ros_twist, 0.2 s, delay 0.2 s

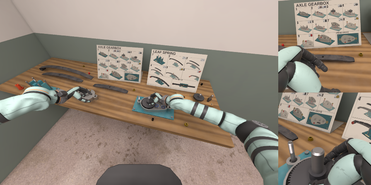R 541 -74 60, 2 67 -74, 100 2 4, 22, tips 13 15 105, 13 64 105, 5 37 61. L 465 274 191, 12 -63 -77, -98 -18 0, 25, tips 13 -13 104, 13 -65 106, 5 -36 62. Base. Head 0 41. Camera 122 1 589, 69 0 -73, 0 -100 0

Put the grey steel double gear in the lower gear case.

right_twist: {linear: {x: 0.018, y: -0.222, z: 0.092}, angular: {x: -0.05, y: 0.04, z: -0.50}}
right_gripper: {position: 0.009}
right_thumb: {thumb_x: 0.000, thumb_y: 0.006, thumb_z: -0.001}
right_index: {index_x: -0.002, index_y: -0.005, index_z: -0.001}
right_middle: {middle_x: 0.000, middle_y: 0.000, middle_z: 0.000}
left_twist: {linear: {x: 0.000, y: 0.000, z: 0.000}, angular: {x: 0.00, y: 0.00, z: 0.00}}
left_gripper: {position: 0.025}
left_thumb: {thumb_x: 0.000, thumb_y: 0.000, thumb_z: 0.000}
left_index: {index_x: 0.000, index_y: 0.000, index_z: 0.000}
left_middle: {middle_x: 0.000, middle_y: 0.000, middle_z: 0.000}
cmd_vel: {linear: {x: 0.000, y: 0.000}, angular: {z: 0.00}}
head: {pan: 0.00, tilt: 0.00}
